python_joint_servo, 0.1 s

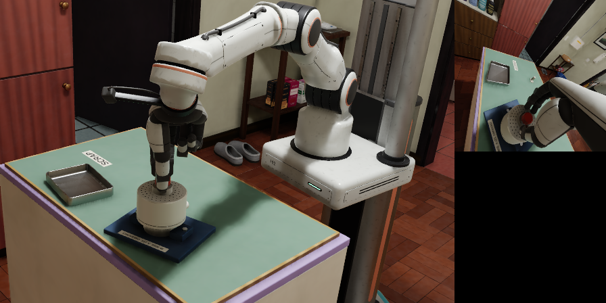R joints -21 49 47 -86 151 77, 666 125 143, 0 0 -100, -54 -84 0, 40, tips 21 35 177, 34 97 178, 9 97 178, -14 57 94, -31 56 84. Torso joints 460. Base. Camera 1233 981 671, -59 -69 -42, -78 62 8
arm.servo_j([-0.360, 0.852, 0.812, -1.502, 2.641, 1.335])
arm.gripper.move(0.040)
arm.move_thumb(0.021, 0.035, 0.177)
arm.move_index(0.034, 0.097, 0.178)
arm.move_middle(0.009, 0.097, 0.178)
arm.move_ring(-0.014, 0.057, 0.094)
arm.move_little(-0.031, 0.056, 0.084)
torso.move(0.460)
base.move(0.000, 0.000, 0.000)

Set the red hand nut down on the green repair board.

arm.servo_j([-0.360, 0.854, 0.804, -1.515, 2.657, 1.320])
arm.gripper.move(0.030)
arm.move_thumb(0.021, 0.041, 0.177)
arm.move_index(0.034, 0.091, 0.178)
arm.move_middle(0.009, 0.093, 0.179)
arm.move_little(-0.030, 0.056, 0.084)
